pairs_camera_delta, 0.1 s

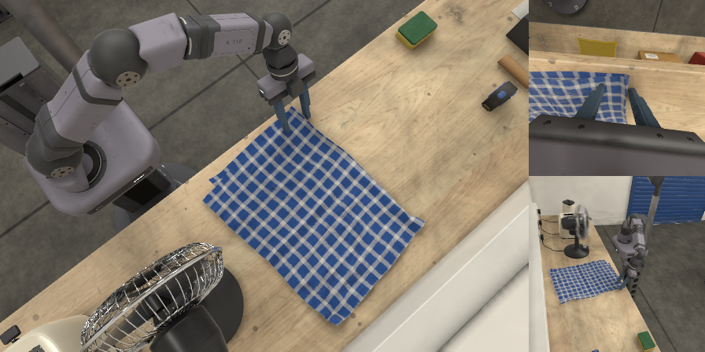R 81 -146 977, 22 53 82, 82 -56 14, 55. Camera 926, 0 -26 -97

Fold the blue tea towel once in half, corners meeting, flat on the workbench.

position x=+1 y=-2 z=+1 grip=-7
